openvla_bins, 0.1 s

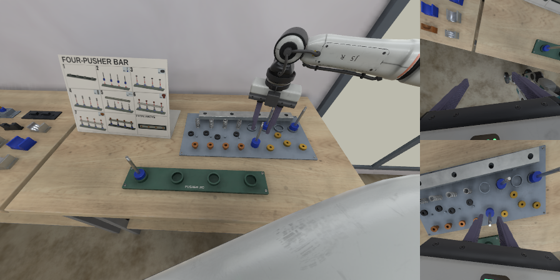R 182 -44 534, 0 65 76, 93 29 -25, 40. L -526 88 219, 0 64 77, 94 -26 22, 128. Base. Head -20 50. Camera 480, 0 -64 -77

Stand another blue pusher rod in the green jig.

128 132 131 128 128 128 80 128 128 128 128 128 128 255 128 128 128 128 128
